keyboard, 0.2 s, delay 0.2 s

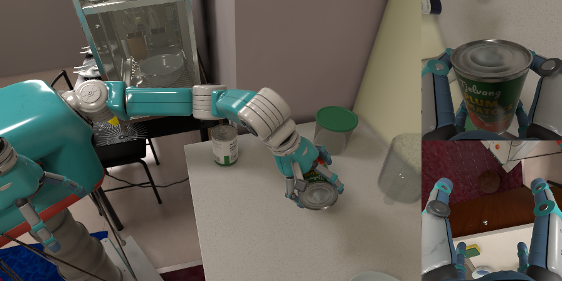R -322 385 262, 0 100 0, 75 0 66, 126, tips 0 -73 123, 72 0 123, 0 72 123, -72 0 123. L 182 474 375, 53 84 -6, -62 34 -71, 98, tips 0 55 123, 53 0 123, 0 -56 124, -56 0 123. Camera 1533, -5 67 74, 100 8 0

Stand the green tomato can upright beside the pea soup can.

L> a17 r11 s5 k4 q5 l4 x15 middle 0 -1 0
